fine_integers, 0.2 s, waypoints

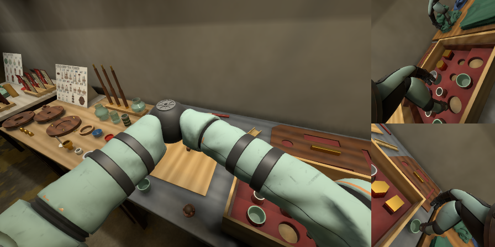R 520 -362 172, 0 -1 -100, 100 0 0, 46, tips 13 10 104, 18 69 105, 3 69 105. L 400 -124 157, -1 0 -100, -94 35 1, 54, tips 13 -6 105, 18 -72 105, 3 -73 105. Base. Head 25 28. Camera 193 38 535, 67 38 -63, 42 -90 -10
51987,-36202,17225,22155,22222,-99,4575,1282,1037,10447,1790,6865,10514,329,6880,10501,39952,-12357,15655,17854,-25730,-121,5364,1281,-610,10462,1809,-7217,10538,298,-7252,10541,0,0,0,4448,4857

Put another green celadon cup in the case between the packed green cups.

51942,-36278,17224,22154,22225,-75,4580,1296,1014,10447,1788,6883,10515,331,6893,10501,39910,-12448,15676,17858,-25739,-130,5388,1234,-636,10460,1805,-7235,10538,302,-7270,10543,-1519,-2627,1140,4439,4857
